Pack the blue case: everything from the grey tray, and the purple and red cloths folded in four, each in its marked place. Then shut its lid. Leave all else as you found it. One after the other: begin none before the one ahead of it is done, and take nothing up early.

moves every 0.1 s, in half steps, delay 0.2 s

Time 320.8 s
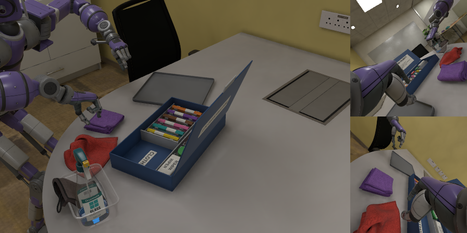C534 R418680518520598497568488572019t515523624i515571626m506543574r490540566e334618455 L435676608532584457462553575022t515479624i515428625m506456575r490460566e362627698

R507518589489480512500i500501500
R505516586492480512500t500499500i500501500e587482554
R504518589492480512500t500499500i500501500
R505518586490480513500t500498500
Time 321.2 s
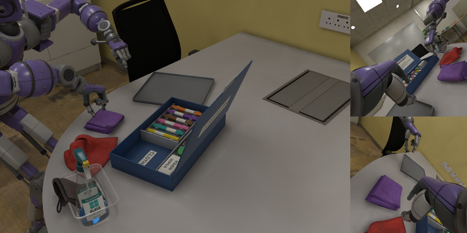C534 R419684536512599491557501582021t515522624i515572626m506543574r490540566e353614463 L435676608532584457462553576022t515479624i515428625m506456575r490460566e362627698

R505520586489480512500i500501500
R508528581492484509500e570502572
R510540574495488507500
R509558559
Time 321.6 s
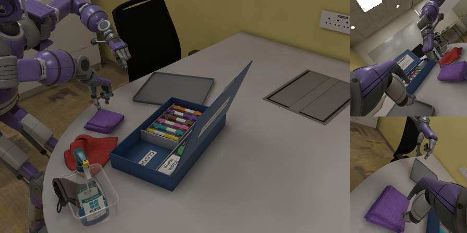C534 R419688554505599484544512589023t515520624i515573626m506543574r490540566e371612477 L435676608532584457462553575022t515479624i515428625m506456575r490460566e362627698

R511570545
R507566525
R503554510
R501530502e508516509
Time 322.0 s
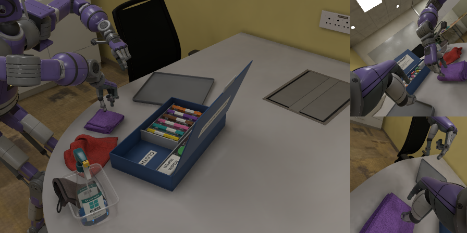C534 R421701566503598483540514590023t515520624i515573626m506543574r490540566e382617489 L435676608532584457462553575022t515479624i515428625m506456575r490460566e362627698

hold
hold
hold
hold
